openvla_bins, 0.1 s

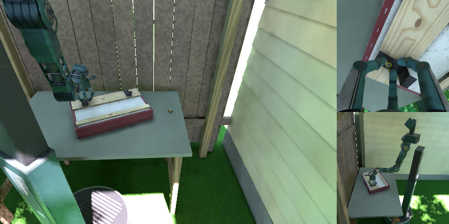R -537 -86 1270, -5 80 59, 46 55 -70, 28, tips 0 -26 153, 19 11 152, -17 10 152. Base. Camera 819, 5 -80 -59

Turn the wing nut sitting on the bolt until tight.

128 128 128 128 128 128 43 128 129 127 128 128 128 128 128 128 128 128 128
